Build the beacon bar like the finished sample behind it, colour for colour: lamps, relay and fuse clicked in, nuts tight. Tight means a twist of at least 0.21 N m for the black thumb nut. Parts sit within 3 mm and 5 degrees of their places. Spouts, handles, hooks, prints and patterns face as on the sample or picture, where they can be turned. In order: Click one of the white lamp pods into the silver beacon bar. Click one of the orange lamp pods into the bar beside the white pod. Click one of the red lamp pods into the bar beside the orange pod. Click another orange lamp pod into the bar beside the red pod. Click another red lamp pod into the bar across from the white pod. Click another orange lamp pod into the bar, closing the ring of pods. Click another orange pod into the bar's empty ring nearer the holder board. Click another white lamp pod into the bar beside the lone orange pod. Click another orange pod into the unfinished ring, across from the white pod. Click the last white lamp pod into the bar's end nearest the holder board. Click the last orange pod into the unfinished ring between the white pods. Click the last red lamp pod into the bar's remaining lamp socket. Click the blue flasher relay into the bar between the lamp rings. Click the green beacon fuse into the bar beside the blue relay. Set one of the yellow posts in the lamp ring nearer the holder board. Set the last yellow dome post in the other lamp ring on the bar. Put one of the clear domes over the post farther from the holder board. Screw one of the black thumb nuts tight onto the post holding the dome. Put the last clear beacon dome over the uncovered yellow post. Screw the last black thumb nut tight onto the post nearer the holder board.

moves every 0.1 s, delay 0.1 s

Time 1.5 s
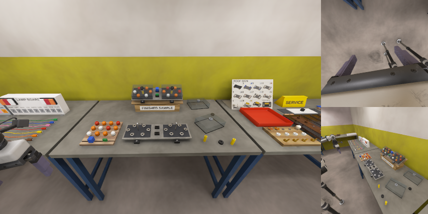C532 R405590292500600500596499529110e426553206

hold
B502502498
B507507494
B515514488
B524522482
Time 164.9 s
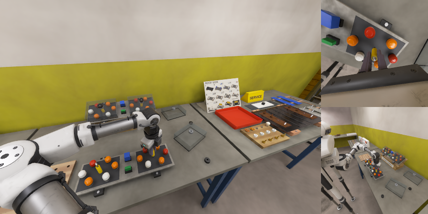C532 R494630341500600500555500584016e421565288

R500510500
R500506500
hold
hold
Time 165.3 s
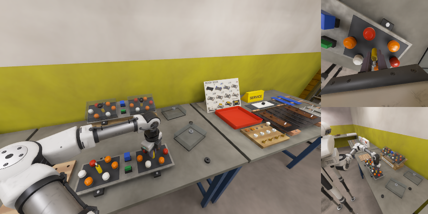C532 R494634341500600500555500584016e421566289

hold
R500500500500500500517
hold
hold
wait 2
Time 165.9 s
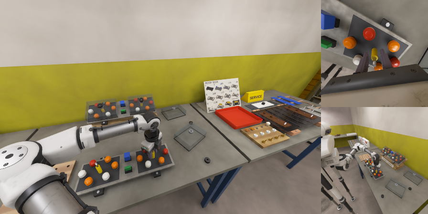C532 R494634341500600500555500584033e421566289

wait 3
R500490500
R500479500500500500515
R500467501
R503462502
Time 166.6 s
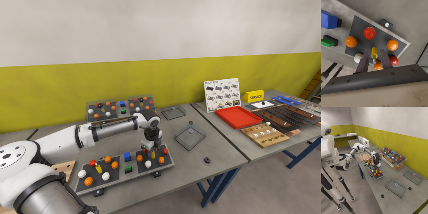C532 R494630341500600500555500584033e421565288

R515468510500499500500e512481512
R528479519e522484528
R540492528500498500500e531491542
R546499532500498500500e536496546
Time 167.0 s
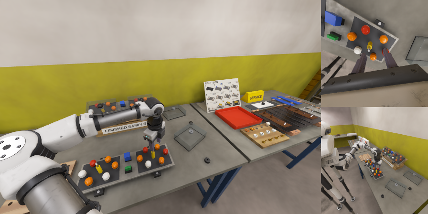C532 R500618345500600500554500584048e426558293

R550503534500498500500e541498547
R550504534500498500500e544500544
R550505534501498500500e545504541
R550505535501498500500e547505537
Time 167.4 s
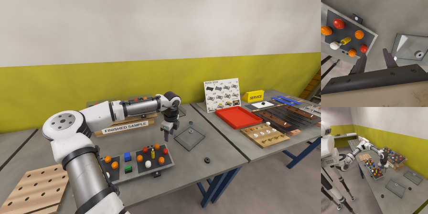C532 R519618358500600499552501586048e442557311

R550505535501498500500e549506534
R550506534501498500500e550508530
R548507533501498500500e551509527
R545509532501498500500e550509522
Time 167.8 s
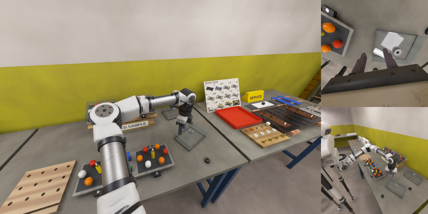C532 R539620372500600500549501587048e461560326

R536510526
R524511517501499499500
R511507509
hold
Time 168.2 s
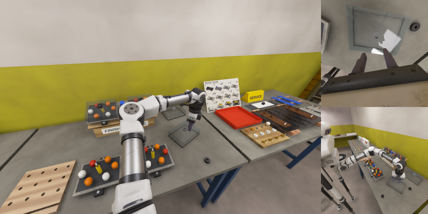C532 R554624382499600500548500588048e478564333

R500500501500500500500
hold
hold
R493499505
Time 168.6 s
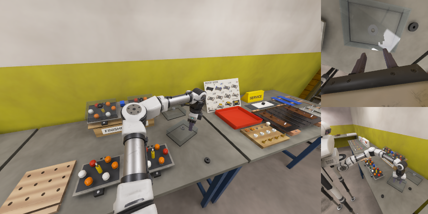C532 R555624383500600500547500588048e479564333

R486497511
R477495517
R474495519
R478500516
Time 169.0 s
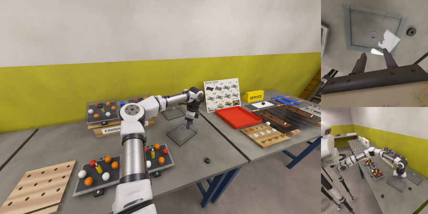C532 R550623387500600500547500588048e477565333

R486506510e495501499
R494506504
hold
hold
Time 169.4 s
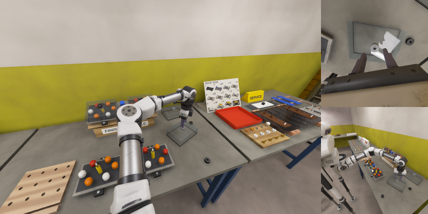C532 R544625391500600500547500588048e475565332

hold
R500506501
R500512502
R500519501
R500520501
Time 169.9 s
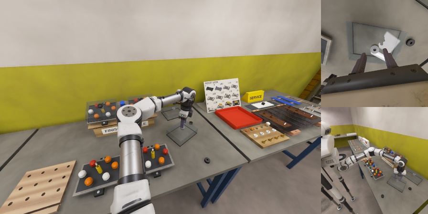C532 R543627392500600500547500588048e475567333

R500518500
R500513500
R500507499
R500503500
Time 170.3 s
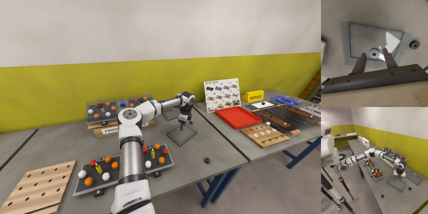C532 R543633392500600500547500588048e475570333

hold
R500500500500500500476
hold
hold
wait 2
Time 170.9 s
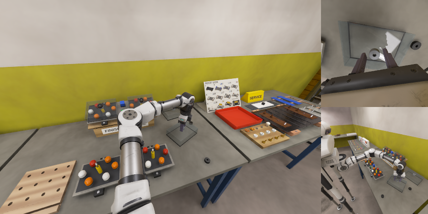C532 R543634392500600500547500588048e474571333

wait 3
R500500500500500500492
hold
hold
R500490500
R499479499500501500500e500486497
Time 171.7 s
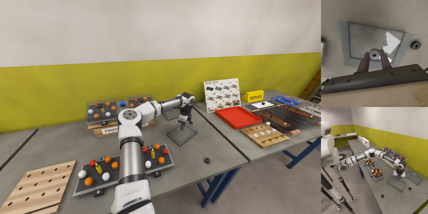C532 R543634392500600500547500588029e474571333

R495464495500503500500
R490455489500505500500
R482453481500507500500
R475458474500508500500e470475481
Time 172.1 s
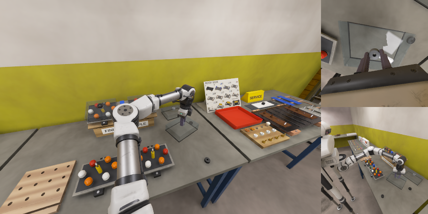C532 R541619389500600500552500586029e472564331

R468467467499508500500e462477476
R464474463499507500500
R461481460499507500500
R460487459499508500500
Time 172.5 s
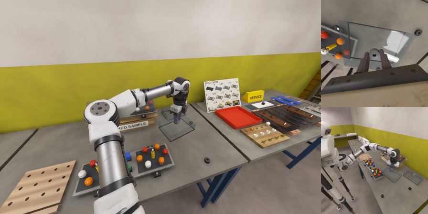C532 R528607376500600501560499580029e458555322

R459492458499508500500e456494464
R459495457499507500500
R459498457500507501500
R459501458500508501500
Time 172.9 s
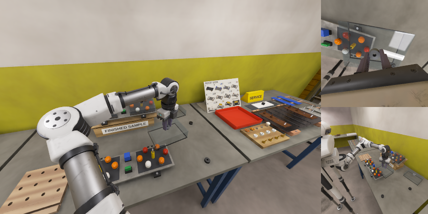C532 R512603359500600500568499573029e440553308

R461508460499508500500e464510458
R465513464499507500500e468512460
R475518474499505500500e477513471
R486519485499504500500e486512484
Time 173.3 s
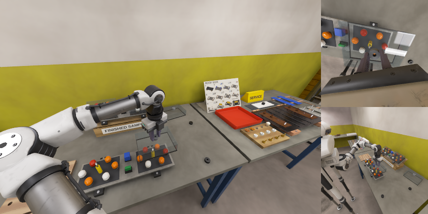C532 R497607343500600501576500565029e426556291

R495513494
R499505499
R500500500
hold
hold
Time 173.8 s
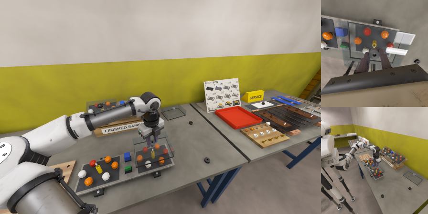C532 R494611341500600500577500563029e422560287

R500505500
R500511500500500499500
R500515500
R500515500
R500513500
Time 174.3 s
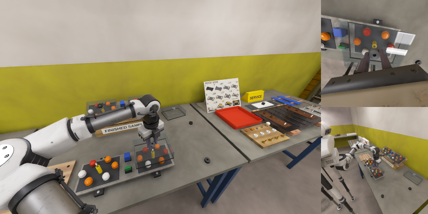C532 R494615341501600500577500563029e421562287

R500511500
R500508500
R500507500
R500507500
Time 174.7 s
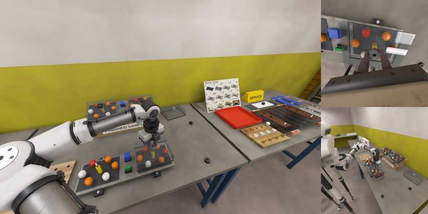C532 R494620341501600500577500563029e421564288

R500506500
R500503500
hold
hold
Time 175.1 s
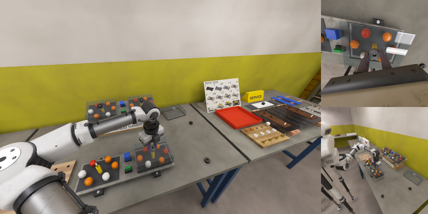C532 R494622341501600500577500563029e421566288

R500504500
R500508500
R500510500
R500508500
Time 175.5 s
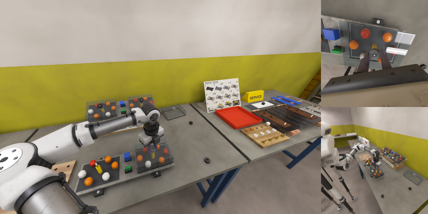C532 R494624341501600500577500563029e420567288

R500507500
R500505500e500500500
R500503500e500498499
hold
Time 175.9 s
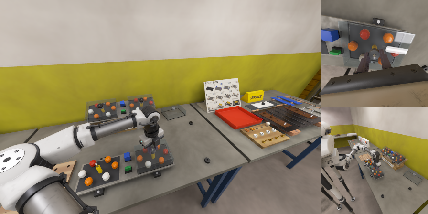C532 R494627341501600500577500563030e420568289

hold
hold
R500501500500500500516
R500500500
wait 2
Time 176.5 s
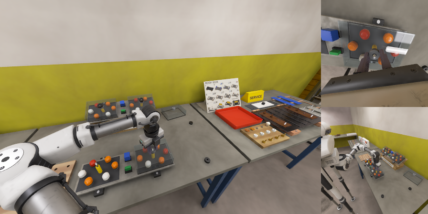C532 R494626341501600500577500563032e420567288

hold
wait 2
R500491500500500500504
R503482500
R512477500
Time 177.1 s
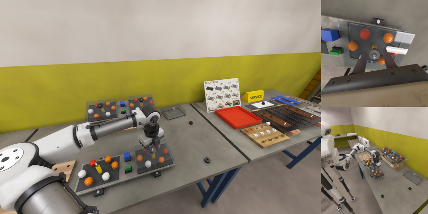C532 R494625341501600500577500563045e420567288

R524480499
R539490500e521487528
R550501500e528489537
R555510500e534494542
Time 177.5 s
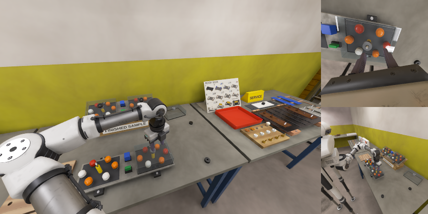C532 R503618341501600500577500563049e425562294

R556514500e536498542
R555515500e539500540
R555515500e542501538
R555515500
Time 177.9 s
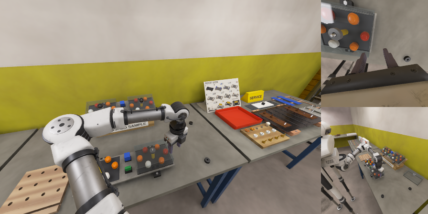C532 R525623341500600500577500563049e440560311

R555515500
R555516499
R554517500501500500500e550507527
R553517500e550506523
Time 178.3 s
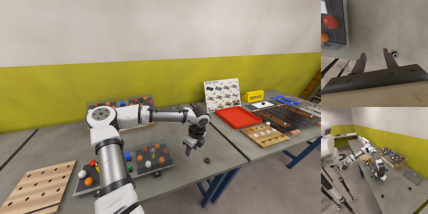C532 R547629341500600499577500563049e459563325

R549517500e546506518
R538516499
R525513500
R512507500
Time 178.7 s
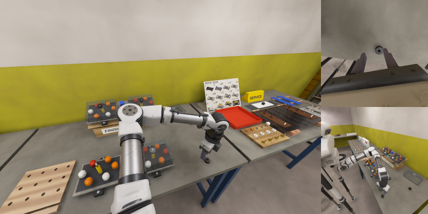C532 R567636340500600500577500563049e477565333

hold
hold
hold
hold
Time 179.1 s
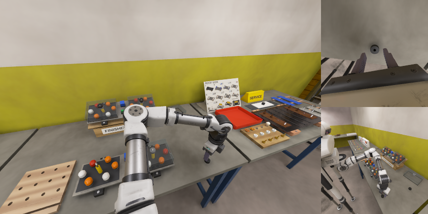C532 R570638341500600500577500563049e480567334

R501505499
R501511499
R501518499
R500520500
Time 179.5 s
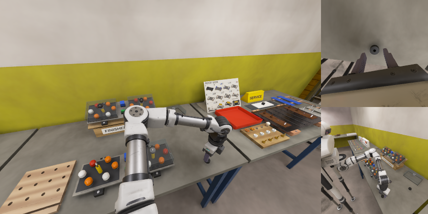C532 R570641340500600500577500563049e481568334

R500518500
R500513500
R500507500
hold
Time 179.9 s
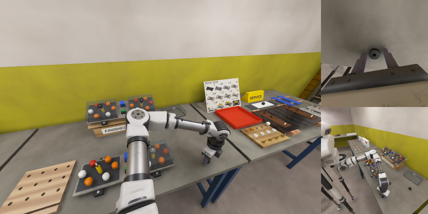C532 R570647340500600500577500563049e481572335

hold
R500500500500500500475
hold
hold
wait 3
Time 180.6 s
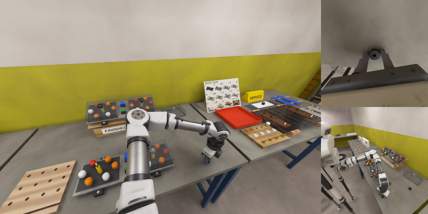C532 R570647340500600500577500563030e481572335

hold
hold
R500500500500500500494
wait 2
R496493500500499500500e496492498
R489486500500498500500
R476480500500493500500
R463479500500489500500
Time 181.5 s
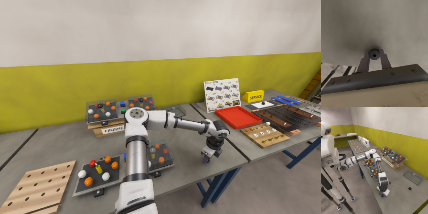C532 R568645340500600500576500564029e479570334

R454477501500485500500e456482481
R451476500499484500500e454481477
R450476500499483500500e454482473
R449477501500483500500
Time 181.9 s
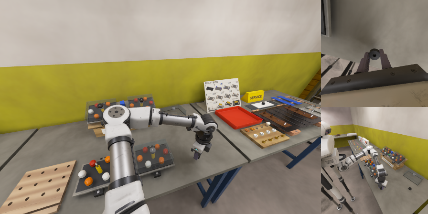C532 R552636340500600500563500577029e463563327

R449477501500483501500
R449477500500483501500
R449478500499483500500e462487463
R449479501499483500500
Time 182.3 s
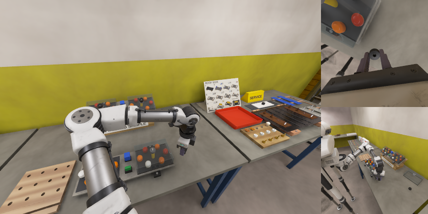C532 R531626341500600501543500590029e445558314

R449479501500483500500
R448481501500483501500
R449484500500483501500
R452488500500484500500e478495461
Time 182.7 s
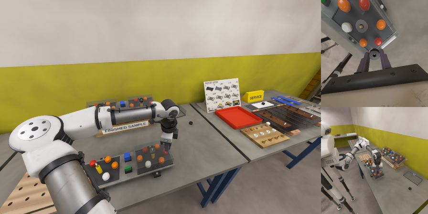C532 R510618341500600500520500598029e431554298

R463496500500487500500
R476503501500491500500
R489505501
hold
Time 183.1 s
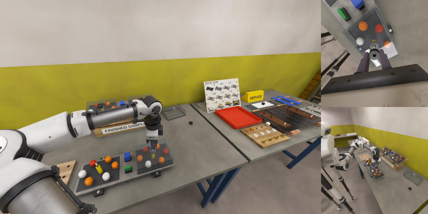C532 R495616341500600500502500600029e423554286

hold
hold
R501506500
R501511499
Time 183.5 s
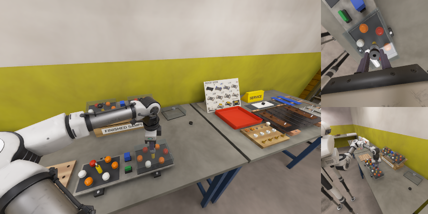C532 R494616341500600500501500600029e423554285

R501512499
R500509500
R500507500
R500506500
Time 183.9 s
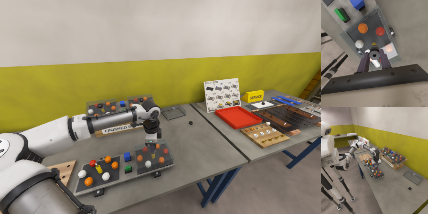C532 R494621341500600500501500600029e423556286

R500505500
R500504500
hold
hold
